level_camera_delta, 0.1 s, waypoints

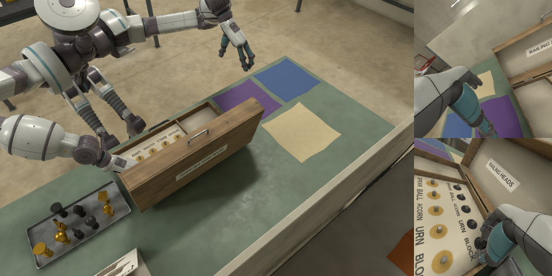R -340 1010 569, 1 100 1, 98 -1 -18, 51, tips 21 22 153, 30 93 154, 6 94 154. L 90 748 998, 0 100 0, -74 0 67, 119, tips 22 14 152, 30 -130 154, 6 -130 154. Base. Camera 1056, -3 79 61, 100 4 0

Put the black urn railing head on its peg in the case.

R500500500499499500502t500499500i500501500m500501500
